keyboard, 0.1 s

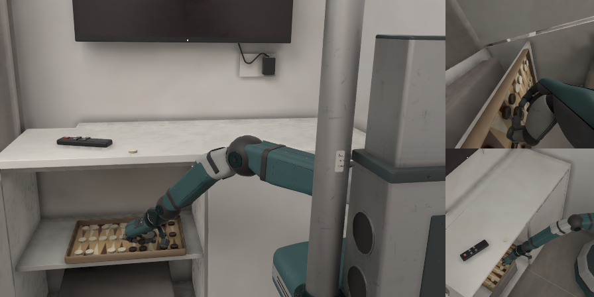R -258 680 1317, 3 80 60, -100 0 5, 13, tips 17 26 107, 18 63 108, 6 44 68. Camera 1091, 0 26 96, 100 -1 0

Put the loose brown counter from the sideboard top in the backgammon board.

> a1 f5 w11 x13
